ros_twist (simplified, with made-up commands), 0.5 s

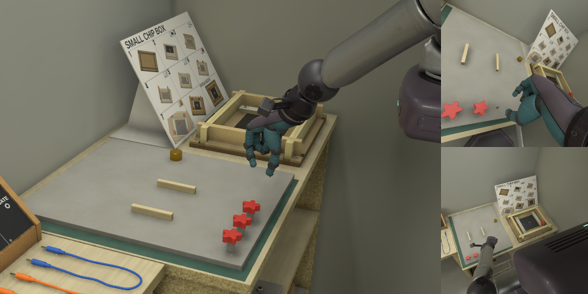R 397 180 109, -1 1 -100, 86 -51 -1, 19, tips 15 23 124, 15 71 125, 7 43 74, -10 40 66, -21 39 59. Base. Camera 134 1229 630, 29 -86 -41, -94 -34 4

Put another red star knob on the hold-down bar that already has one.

twist: {linear: {x: -0.005, y: 0.081, z: -0.050}, angular: {x: 0.00, y: 0.00, z: -0.13}}
gripper: {position: 0.020}
thumb: {thumb_x: 0.000, thumb_y: 0.000, thumb_z: 0.000}
index: {index_x: 0.000, index_y: 0.000, index_z: 0.000}
middle: {middle_x: 0.000, middle_y: 0.000, middle_z: 0.000}
ring: {ring_x: 0.000, ring_y: 0.000, ring_z: 0.000}
little: {little_x: 0.000, little_y: 0.000, little_z: 0.000}
cmd_vel: {linear: {x: 0.000, y: 0.000}, angular: {z: 0.000}}
